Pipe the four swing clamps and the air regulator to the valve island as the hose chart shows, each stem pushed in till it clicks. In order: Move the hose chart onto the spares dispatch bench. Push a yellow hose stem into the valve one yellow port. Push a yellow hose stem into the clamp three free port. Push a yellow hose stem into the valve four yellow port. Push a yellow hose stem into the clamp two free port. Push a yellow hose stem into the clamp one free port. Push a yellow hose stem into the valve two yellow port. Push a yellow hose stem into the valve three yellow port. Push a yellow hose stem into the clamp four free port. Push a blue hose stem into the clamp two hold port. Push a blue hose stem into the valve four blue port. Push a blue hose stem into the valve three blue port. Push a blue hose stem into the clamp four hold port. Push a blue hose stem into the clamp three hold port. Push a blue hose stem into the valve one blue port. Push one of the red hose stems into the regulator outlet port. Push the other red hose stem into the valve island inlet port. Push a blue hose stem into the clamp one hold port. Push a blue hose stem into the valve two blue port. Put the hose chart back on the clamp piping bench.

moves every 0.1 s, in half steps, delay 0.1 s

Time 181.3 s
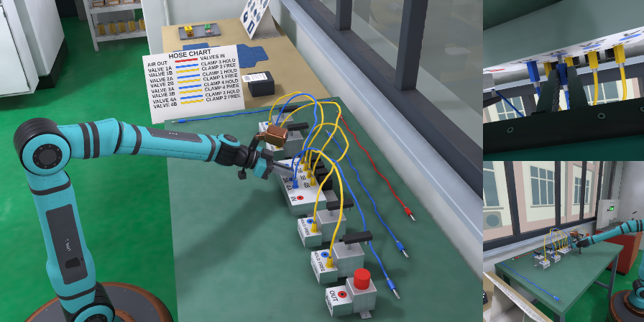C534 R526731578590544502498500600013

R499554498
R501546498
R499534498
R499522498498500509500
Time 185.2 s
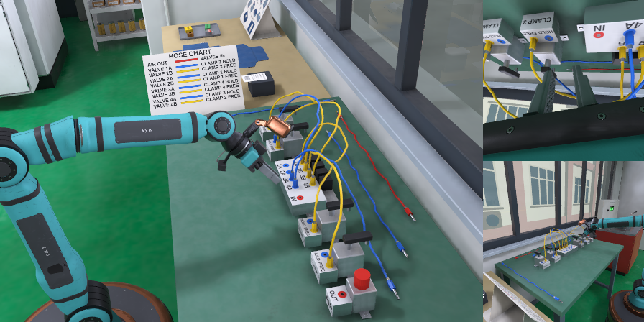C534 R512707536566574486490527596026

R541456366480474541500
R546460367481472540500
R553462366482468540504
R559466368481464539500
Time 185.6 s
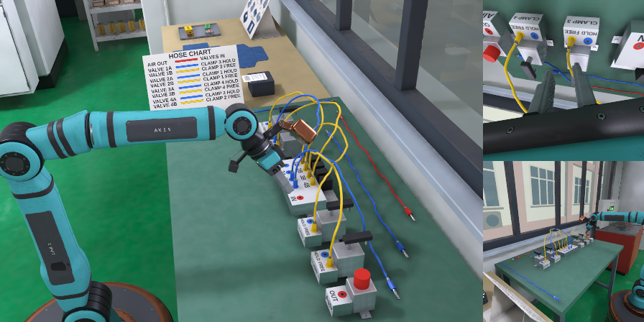C534 R519700513548586485469532590026

R566470369481460538500
R573476374481456538500
R580484381481454537503
R587496392480450537500
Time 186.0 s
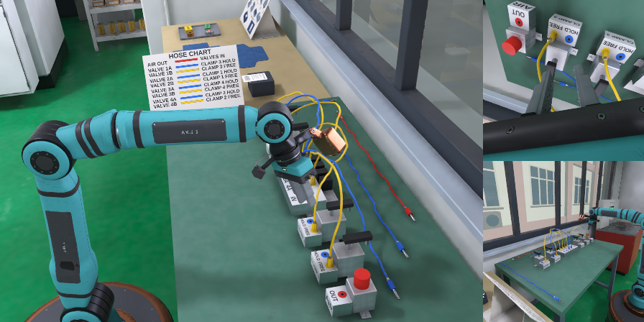C534 R530695492531594485443531576030

R593508403479446537500
R599524418478444535500
R604540433478442534503
R607558453474440531500
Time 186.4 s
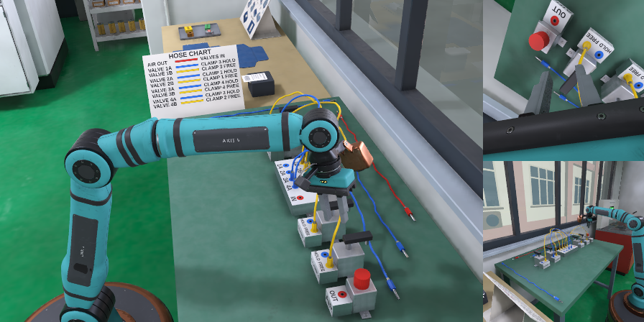C534 R546696474515597481417523551033

R608572469473440529500
R606586483474442526500
R600596491476446523500
R588606498477452518500
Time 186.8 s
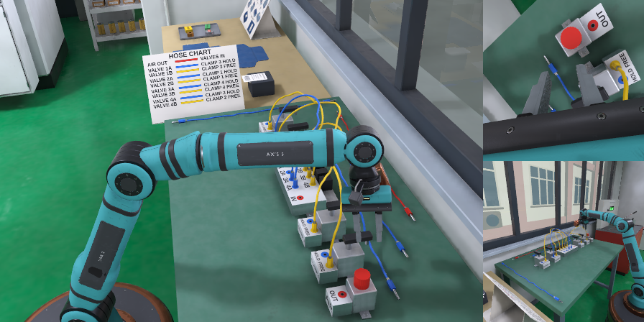C534 R564707468506595471402512516036

R572608502480458513500
R552600504485468508500
R534588502491478506500
R518564500495488503500
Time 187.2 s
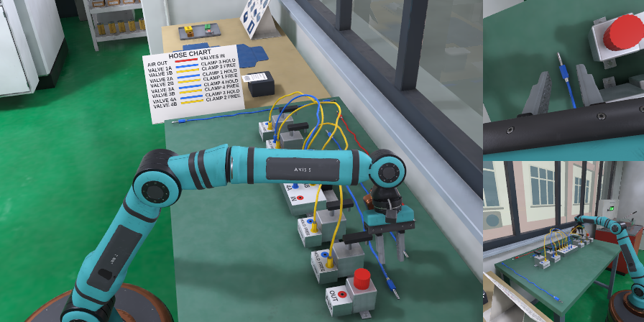C534 R578726468506592461401502489036

R508542500498494501500
R502522501
hold
hold
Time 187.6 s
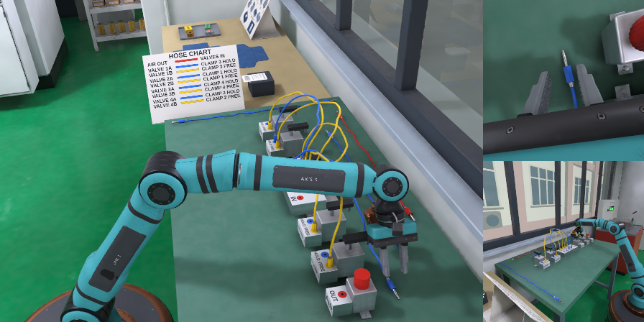C534 R581735468507591459401500484036

hold
hold
hold
hold
R496502499502502501493
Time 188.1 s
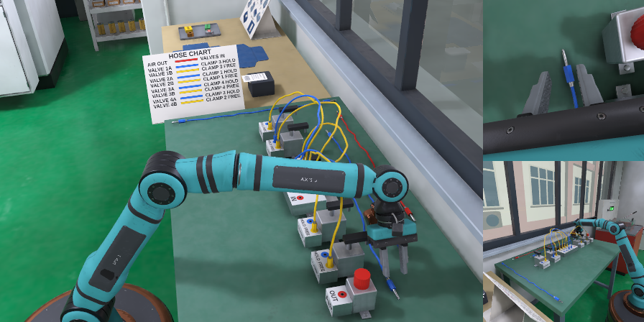C534 R581735468507591459401500484036

R494510500506504500500
R491522502510508501500
R491532504512510501500
R491540504510510501500
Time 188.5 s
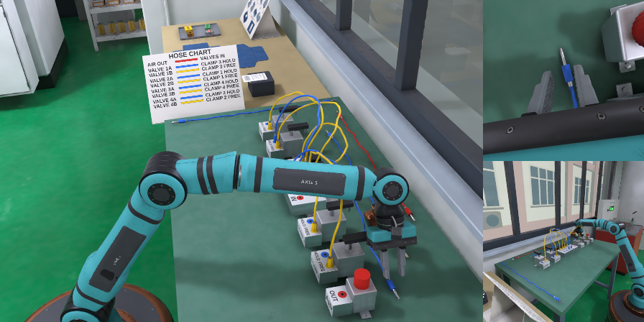C534 R580738469505592462401500487029

R493542502508508502500
R494534501
R496524499
hold
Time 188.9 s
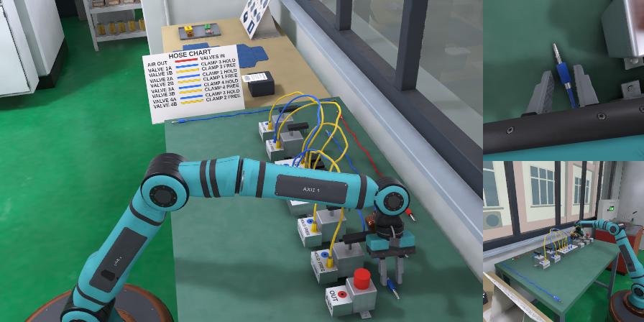C534 R579745469503594466400500491029

hold
hold
R498498498500500498471
hold
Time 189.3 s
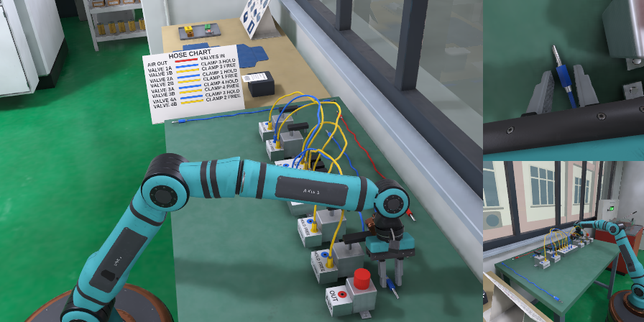C534 R579746469503594466400500491029

hold
hold
hold
hold
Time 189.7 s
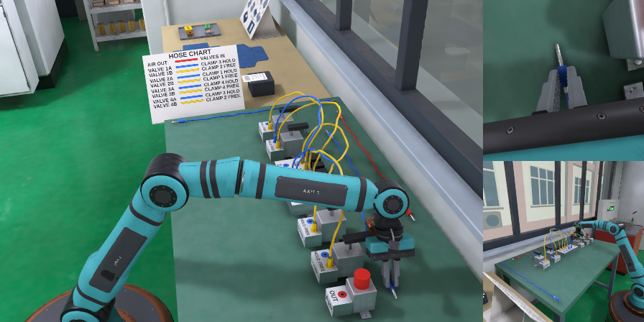C534 R579746469503594466400500491011

hold
R498484500
R496468499502500500500
R490438500507504497500
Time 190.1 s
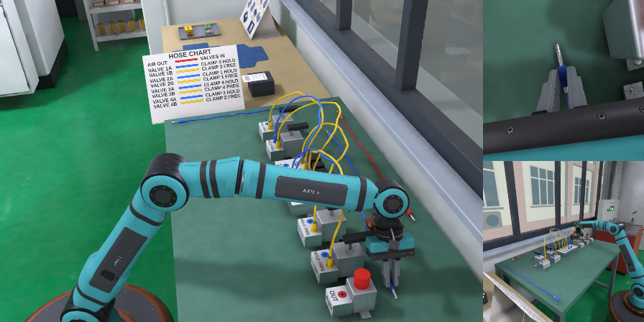C534 R579745469504594466400500491011

R482414498513510495500
R472390499523520488500
R458380499533528483500
R444382499541536479500
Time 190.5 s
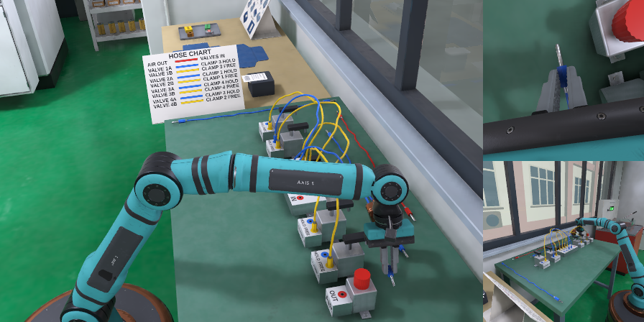C534 R577731469505596474400505499011

R428390497548540475500
R416406497552542471500
R405420496553544470500
R396436501553544469500
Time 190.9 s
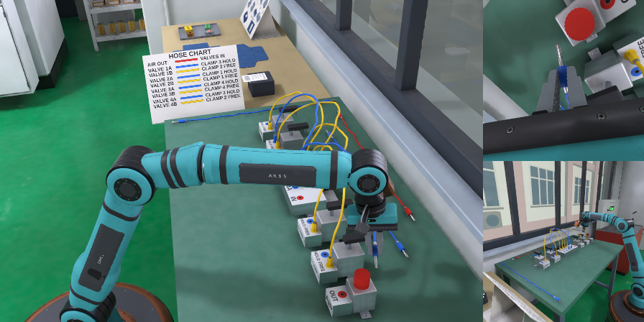C534 R565714469516599499404516525011

R391450506553546468500
R392466519554546469500
R396478528553546468500
R408492542554546468500
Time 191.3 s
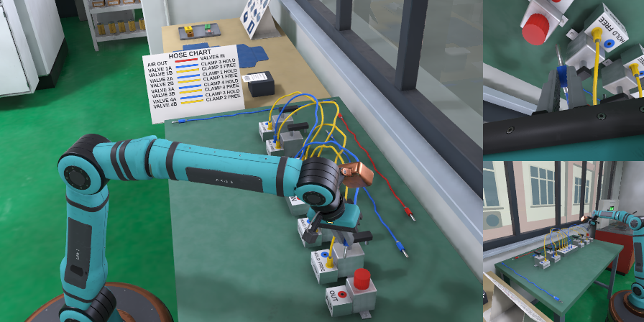C534 R547706470537590522419520555011

R421504553554548466500
R445518561552548465500
R470532566549548465500
R498546564544548466500
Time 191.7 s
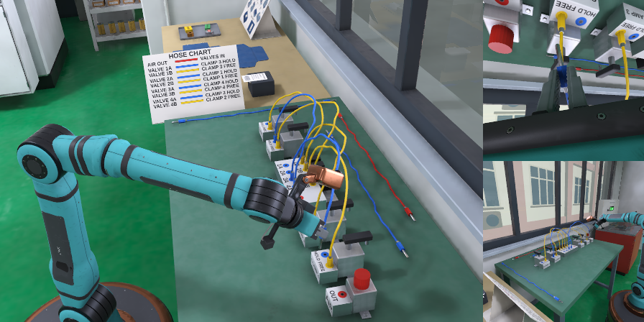C534 R535707479561571533441513580011

R517558558540544468500
R525566544530538473500
R527566530522528480500
R518554516512518487500
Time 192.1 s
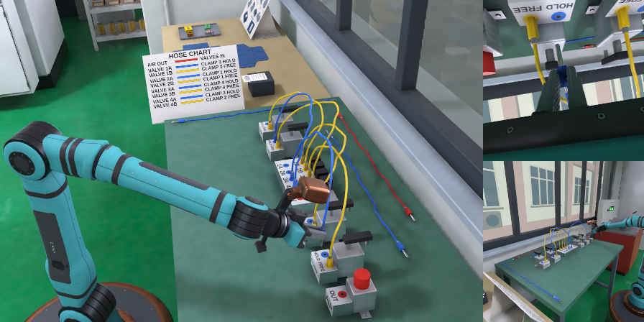C534 R538719489582550529466501594011

R509538509
R502520504
hold
hold
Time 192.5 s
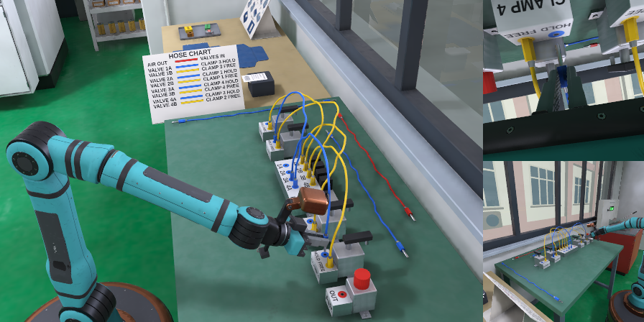C534 R540724490584547526470500595011

hold
hold
hold
hold
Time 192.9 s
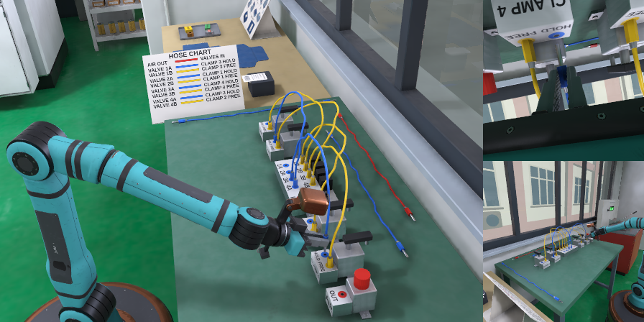C534 R540724490584548526470500595011

R498498502
hold
hold
hold
R498506502502502500500
